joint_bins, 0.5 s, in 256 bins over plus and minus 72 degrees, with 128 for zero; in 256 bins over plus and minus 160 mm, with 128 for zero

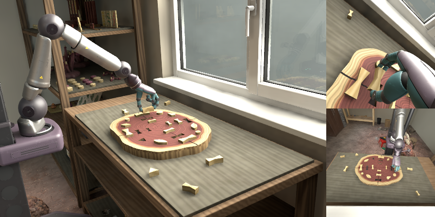R joints 28 22 22 107 -10 15 0, 569 -57 94, 0 1 -100, 100 -4 0, 54, tips 14 12 125, 23 80 125, 6 81 125, -10 43 56, -22 42 51. Torso joints 516. Base. Camera -97 -1412 582, 46 83 -31, 86 -50 -6

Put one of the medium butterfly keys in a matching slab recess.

133 130 129 131 129 124 124 104 128 128 128 128 128 128 128 128 128 128 128 128 128 128 128 128 128 128 128
